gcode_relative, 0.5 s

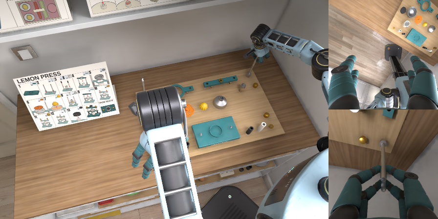R 538 -555 1029, -9 -36 -93, 97 -24 0, 4, tips 19 -10 130, 19 11 132, -19 4 130, -19 -5 130. L 412 260 1467, 0 0 -100, 0 -100 0, 112, tips 19 66 131, 19 -66 131, -19 -66 131, -19 66 131. Base. Camera 270 383 2047, 33 -32 -89, -69 -73 0

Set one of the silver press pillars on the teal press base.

T1 G91 G1 X-1.7 Y6.3 Z33.9 A0.0 B0.0 C0.5 S0.0
T2 G91 G1 X-0.1 Y-0.3 Z0.1
